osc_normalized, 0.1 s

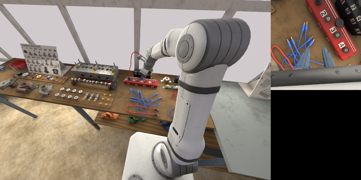R 546 194 178, 11 20 -97, 89 -45 1, 30. Base. Head 10 50. Camera -1 164 672, 63 11 -77, 17 -98 0

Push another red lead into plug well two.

[-0.152, -0.071, -0.007, -0.160, 0.066, 0.079, 0.45, 0.000, 0.000, 0.000, 0.000, 0.000]
